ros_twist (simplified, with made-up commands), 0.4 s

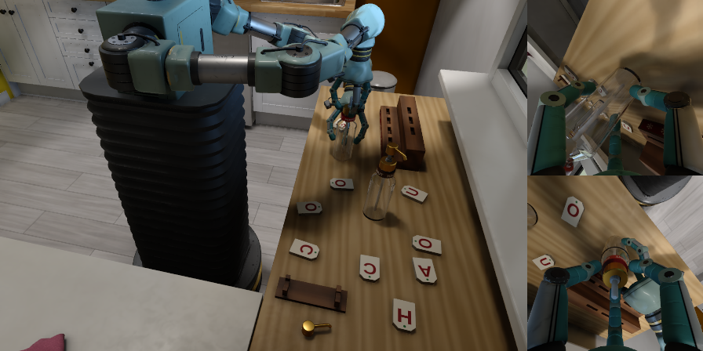R 531 90 178, -1 0 -100, -23 97 0, 47, tips 0 -31 146, 27 16 147, -27 15 146. L 532 107 57, -3 -69 -72, 3 72 -69, 59, tips 0 32 145, 34 -20 146, -35 -20 146. Base. Camera 513 -875 701, -19 74 -64, 97 24 0

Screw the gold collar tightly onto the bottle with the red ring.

right_twist: {linear: {x: 0.000, y: 0.001, z: -0.001}, angular: {x: -0.01, y: 0.00, z: 1.98}}
right_gripper: {position: 0.046}
right_thumb: {thumb_x: 0.000, thumb_y: 0.000, thumb_z: 0.000}
right_index: {index_x: 0.000, index_y: 0.000, index_z: 0.000}
right_middle: {middle_x: 0.000, middle_y: 0.000, middle_z: 0.000}
left_twist: {linear: {x: 0.000, y: 0.000, z: 0.000}, angular: {x: 0.00, y: 0.00, z: 0.00}}
left_gripper: {position: 0.044}
left_thumb: {thumb_x: 0.000, thumb_y: 0.000, thumb_z: 0.000}
left_index: {index_x: -0.003, index_y: 0.000, index_z: 0.000}
left_middle: {middle_x: 0.000, middle_y: 0.000, middle_z: 0.000}
cmd_vel: {linear: {x: 0.000, y: 0.000}, angular: {z: 0.000}}
